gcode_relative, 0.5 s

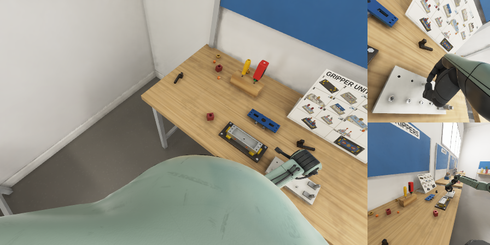R 440 -442 43, -20 -10 -98, 69 -72 -7, 0, tips 22 43 129, 25 64 131, 8 53 83, -13 49 74. Base. Camera 95 16 887, 49 12 -86, 24 -97 0

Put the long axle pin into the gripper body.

G91 G1 X0.3 Y2.2 Z18.3
M100 (middle) 0.1 0.2 -5.1
M100 (ring) 0.0 1.3 -4.0
